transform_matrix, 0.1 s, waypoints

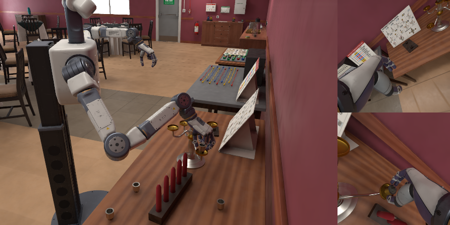R 573 -359 183, -1 -1 -100, 84 -54 0, 36, tips 15 21 125, 24 72 125, 6 72 125, -10 41 65, -22 40 58. L 429 400 373, 0 0 -100, -91 42 0, 55, tips 15 -12 125, 24 -82 125, 6 -82 126, -10 -40 66, -21 -39 59. Base. Camera 223 -1291 769, 19 90 -40, 98 -20 2
right matrix: 0.540 0.842 -0.006 0.573 0.841 -0.540 -0.006 -0.359 -0.008 -0.002 -1.000 0.183; gripper: 0.036; thumb: 0.015 0.021 0.125; index: 0.024 0.072 0.125; middle: 0.006 0.072 0.125; ring: -0.010 0.041 0.065; little: -0.022 0.040 0.058
left matrix: -0.424 -0.905 0.000 0.429 -0.905 0.424 0.000 0.400 0.000 0.000 -1.000 0.373; gripper: 0.055; thumb: 0.015 -0.012 0.125; index: 0.024 -0.082 0.125; middle: 0.006 -0.082 0.126; ring: -0.010 -0.040 0.066; little: -0.021 -0.039 0.059
base: 0.000 0.000 0.000

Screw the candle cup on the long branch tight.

right matrix: 0.282 0.960 -0.002 0.573 0.960 -0.282 -0.004 -0.359 -0.005 -0.001 -1.000 0.183; index: 0.023 0.072 0.125; ring: -0.010 0.040 0.065; little: -0.022 0.040 0.059
left matrix: -0.433 -0.902 0.000 0.430 -0.902 0.433 0.000 0.399 0.000 0.001 -1.000 0.373; little: -0.021 -0.039 0.058
